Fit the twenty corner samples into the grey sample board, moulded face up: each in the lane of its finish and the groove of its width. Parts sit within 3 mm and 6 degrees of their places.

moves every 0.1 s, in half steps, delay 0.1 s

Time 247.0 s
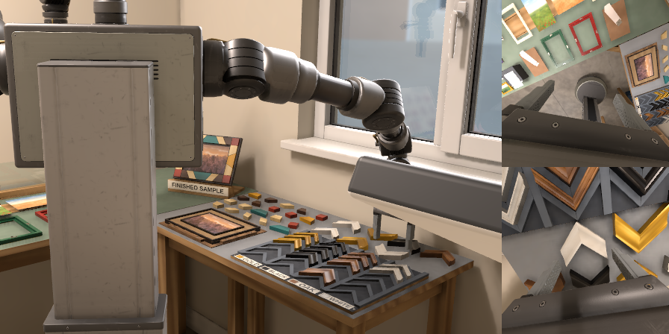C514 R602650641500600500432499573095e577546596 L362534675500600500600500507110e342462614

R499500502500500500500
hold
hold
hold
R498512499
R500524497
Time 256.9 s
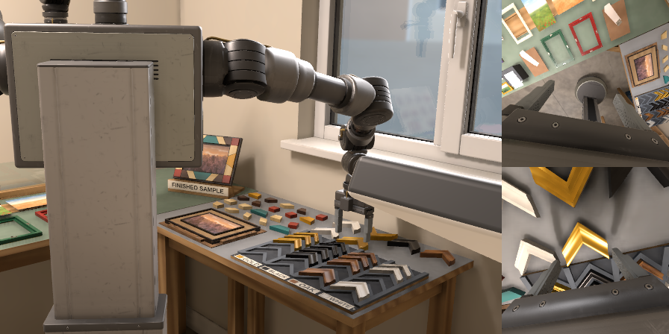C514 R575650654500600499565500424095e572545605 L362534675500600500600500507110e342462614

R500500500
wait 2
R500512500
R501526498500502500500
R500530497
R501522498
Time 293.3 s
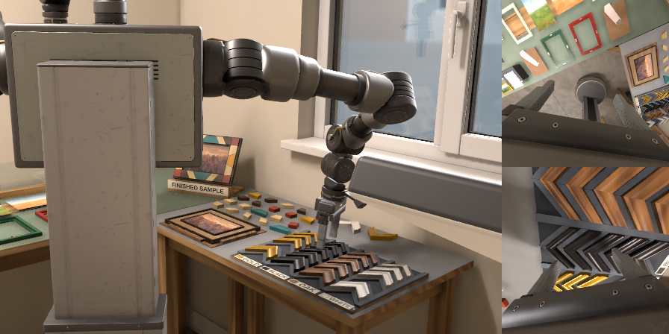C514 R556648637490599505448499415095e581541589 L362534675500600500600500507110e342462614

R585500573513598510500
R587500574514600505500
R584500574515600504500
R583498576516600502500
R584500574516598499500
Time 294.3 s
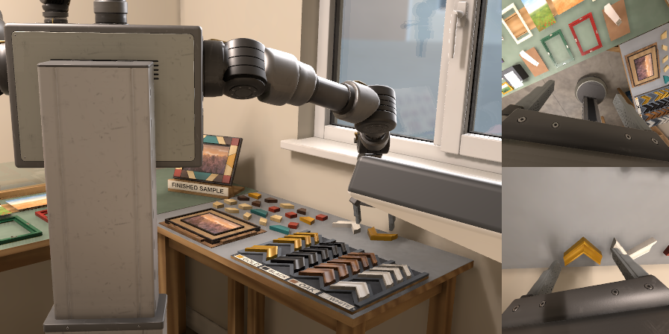C514 R597648673520594529420499559095e574549600 L362534675500600500600500507110e342461614

R525506524504530495500
R511506511
R505506504
hold
R499504502498500499500
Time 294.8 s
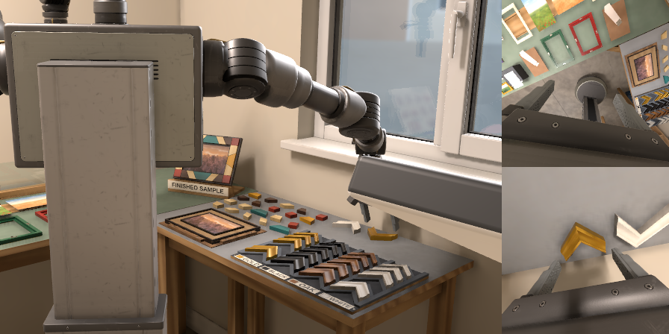C514 R602649677527593526432499573095e567554608 L362534675500600500600500507110e342462614

hold
hold
R501498498
hold
R503506500
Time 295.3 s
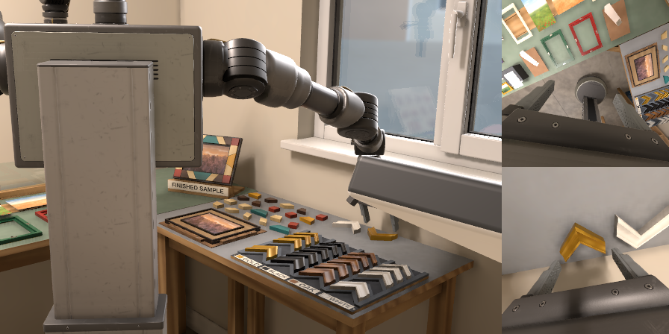C514 R602650678528593525432500573095e566554609 L362534675500600500600500507110e342462614

R505518504
R508526506
R508526506
R506518505
hold
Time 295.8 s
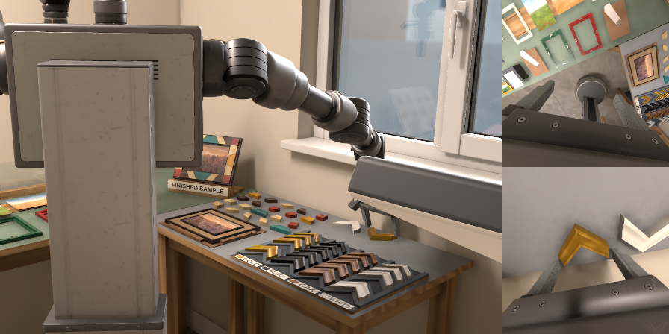C514 R604654679528593525432500573095e561558612 L362534675500600500600500507110e342462614

hold
hold
hold
R500500500500502500460
R500500500500502500460
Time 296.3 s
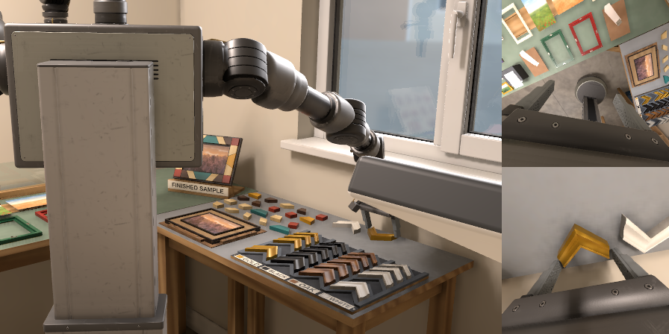C514 R604655679528593526432500573095e559559614 L362534675500600500600500507110e342462614

R500500500500500500460
R498500499500500500490
R498500499500500500490
R500500500500500500490
hold
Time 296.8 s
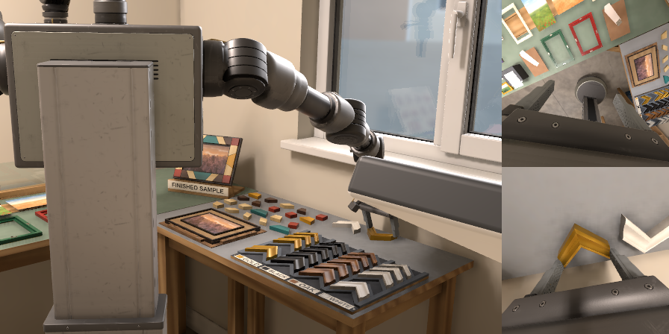C514 R604655679528593525433500574087e559559614 L362534675500600500600500507110e342462614

R500500500
hold
hold
hold
hold
R495488496
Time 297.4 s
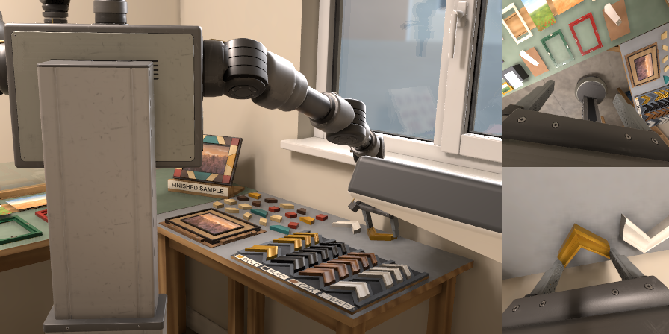C514 R604655679528593525432500574087e559559614 L362534675500600500600500507110e342462614

R489476491500496500500
R475466483502482501500
R457464474502464501500
R432468463500436500500
R408476455500412500500e562448419
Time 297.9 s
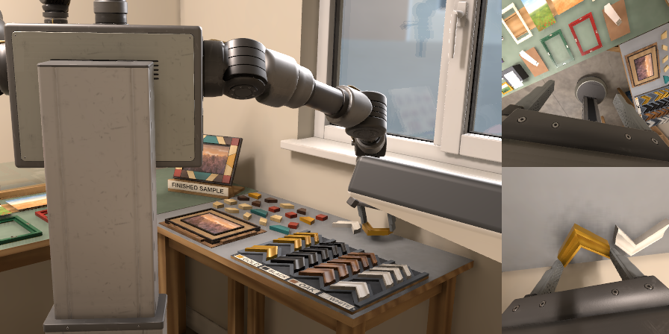C514 R598648675524592530421500562087e570553604 L362534675500600500600500507110e342462615

R395486450499394502500
R389492448499386502500
R388498449499382502500
R388500449499382502500
R388502449499382502500
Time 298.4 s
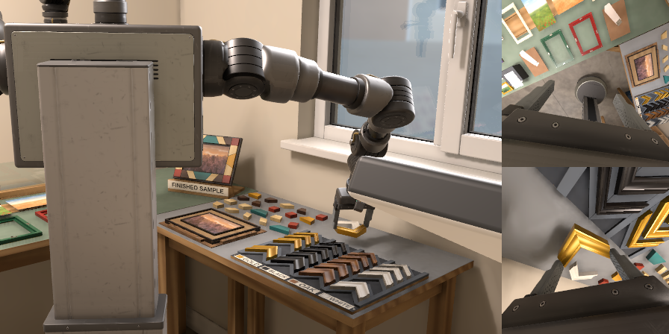C514 R573646663492593537403501476087e581543588 L362534675500600500600500507110e342462615

R390502449499382502500
R388500449499382502500e490496530
R389500451499384502500
R388500452499384502500
R392500450499384502500
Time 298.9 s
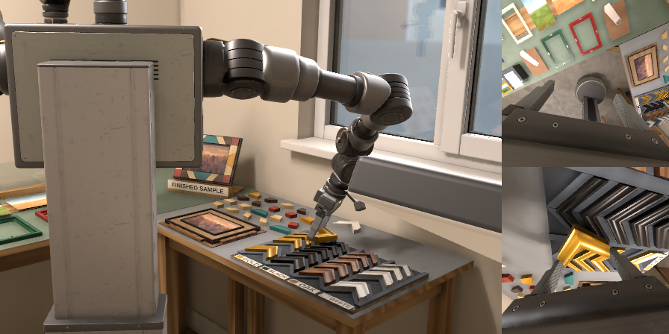C514 R546646650465593513466500406087e580542592 L362534675500600500600500507110e342462614

R391500452499384502500
R395500453500388500500e450508582
R410504459500404500500e448504578
R429506468498426499500
R456510479498454499500
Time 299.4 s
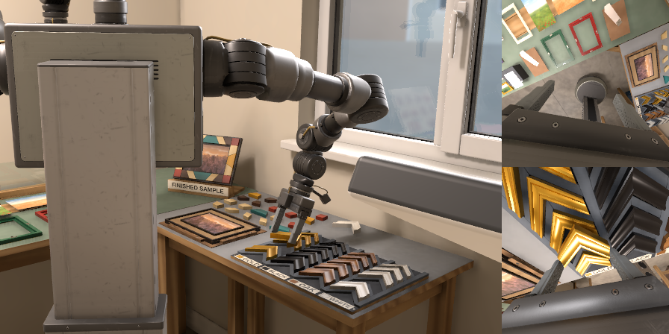C514 R522646639468592480554500416087e570544609 L362534675500600500600500507110e342461614

R477512490500476500500
R494516495
R498516499
R502510501
R499506502
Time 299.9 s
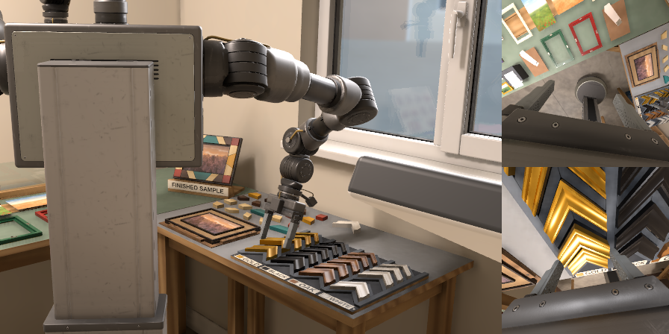C514 R517650637471592475566500425087e564546615 L362534675500600500600500507110e342462614

hold
hold
R501500498
hold
hold
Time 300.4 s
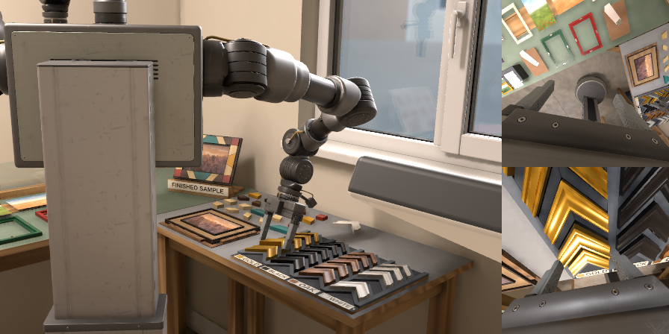C514 R517650637471592475566500425087e564547615 L362534675500600500600500507110e342462614

R502502501
R502504501
R502508501
R501510498
R501510498
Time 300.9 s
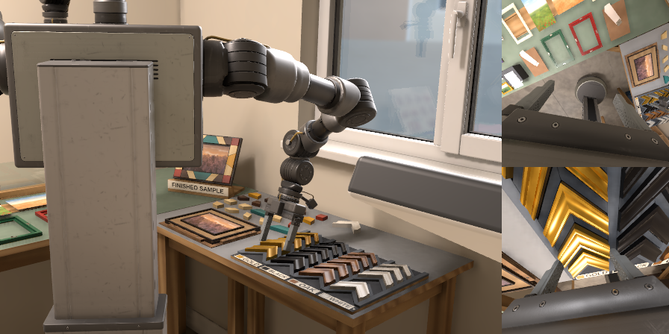C514 R517651637471592475566500425087e564547615 L362534675500600500600500507110e342461614

R500508500
hold
hold
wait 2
R500502500500500500510
R500502500500500500508
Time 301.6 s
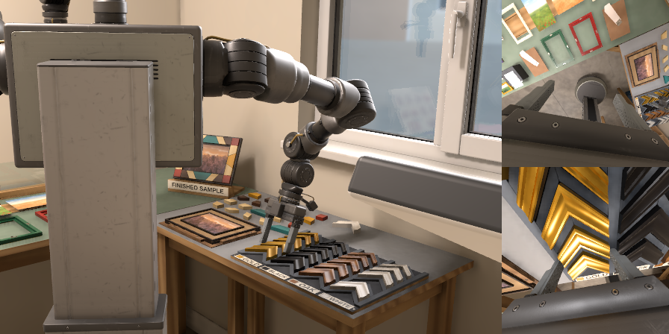C514 R518653637471592475566500425087e563548615 L362534675500600500600500507110e342461615

hold
hold
hold
hold
hold
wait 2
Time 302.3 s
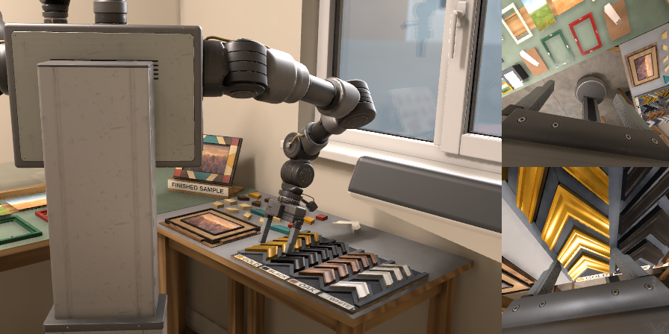C514 R518653637471592475566500425095e563548615 L362534675500600500600500507110e342462615

hold
R498490499
R499482502
R504478505501500498500
R513478510502500497500
R531482526507500490500
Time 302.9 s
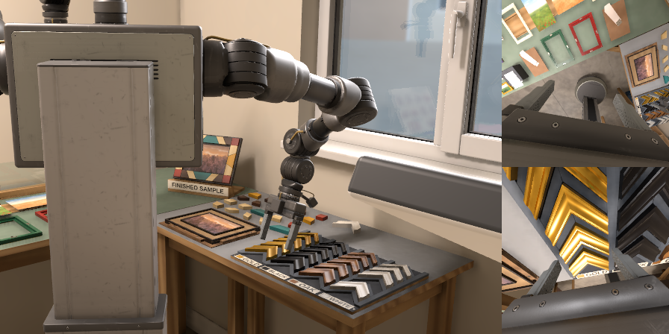C514 R518650637472593475566500425095e564547615 L362534675500600500600500507110e342461614

R549486545512500484500
R571494565517500478500
R584498574522498474500
R591500582523498473500
R591500582525500471500
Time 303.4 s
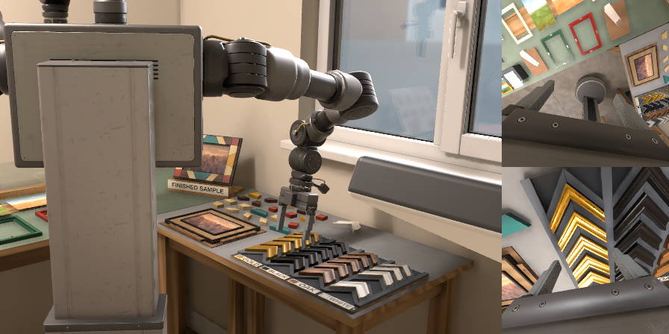C514 R533648651487598488567500425095e565543615 L362534675500600500600500507110e342461614

R594500584525500471500e491488511
R592498583525500471500e489492514
R594498584525498471500e487496513
R592500583525498471500e486504512
R589500581526500472500e484508518
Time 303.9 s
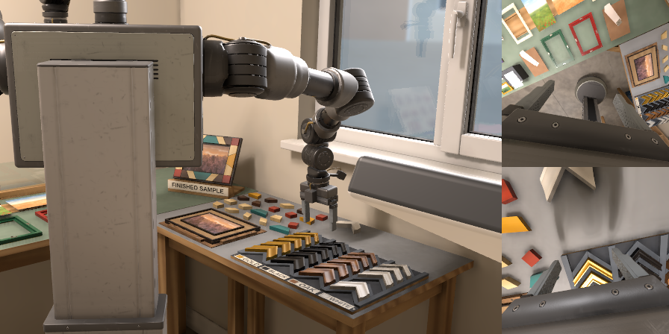C514 R556647671510599508567499426095e562541619 L362534675500600500600500507110e342461615

R584502574522500474500e481514515
R570502563519500479500e482516511
R552506547515500484500e483516509
R531508529
R516508515504500495500
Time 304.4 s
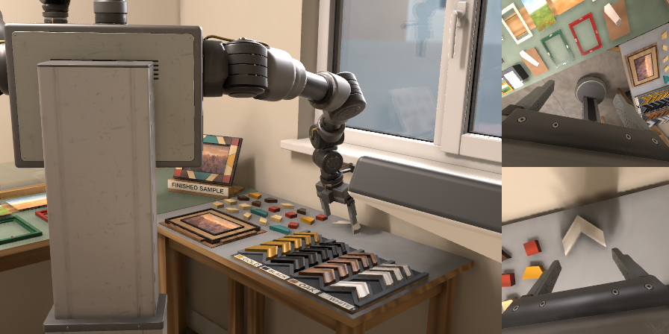C514 R573648687527593523567499426095e558544622 L362534675500600500600500507110e342461614

R508506506
R502506504
hold
hold
hold
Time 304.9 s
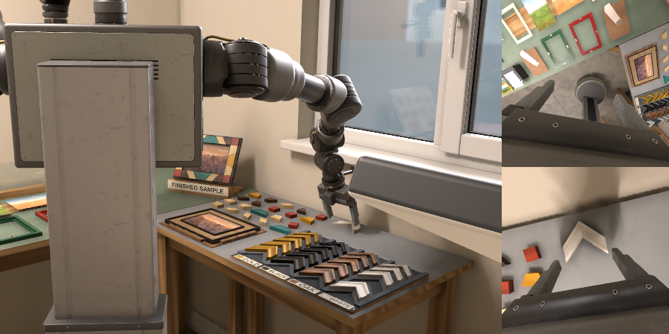C514 R574650689528593524567499426095e556546624 L362534675500600500600500507110e342462614

R508512506
R517524513
R521528516
R516522515
R508514509
hold
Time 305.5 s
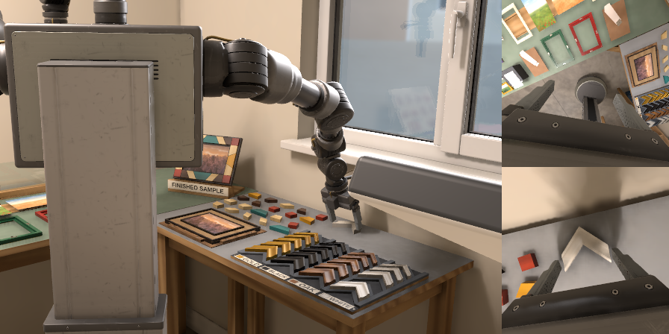C514 R578654692528593524567499426095e550551626 L362534675500600500600500507110e342462614

hold
hold
hold
R500500500500500500460
R500500500500500500460
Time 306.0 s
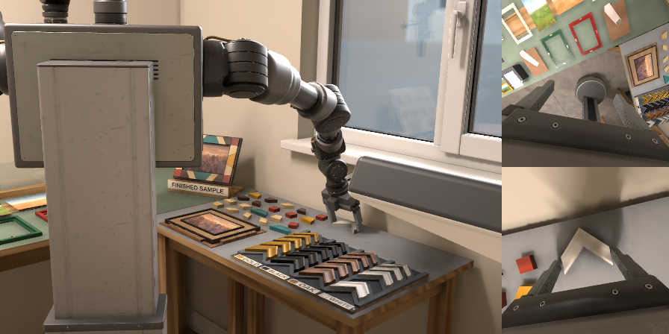C514 R578655692528593524567499426095e549553626 L362534675500600500600500507110e342462614

R500498500500500500460
R500498500500500500490
R500498500500500500490
R498500499500500500490
hold
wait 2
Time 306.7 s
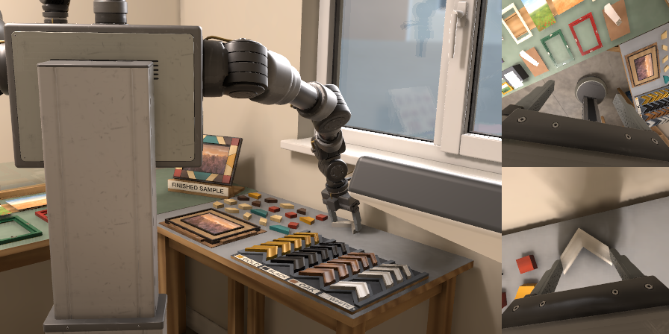C514 R578655692528593524567499426087e549553626 L362534675500600500600500507110e342462614

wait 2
R493488492
R485476481
R479466461
R477464442
R479468416
R481476393
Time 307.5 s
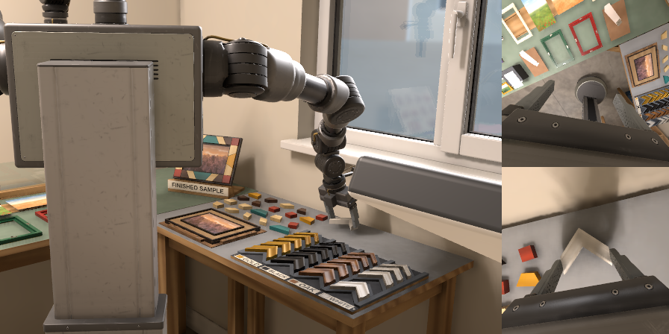C514 R574650685528593524567499426087e559545621 L362535675500600500600500507110e342462615

R488486377
R492494376
R495500375e555480418
R496502376e548480421
R498500378e542484419
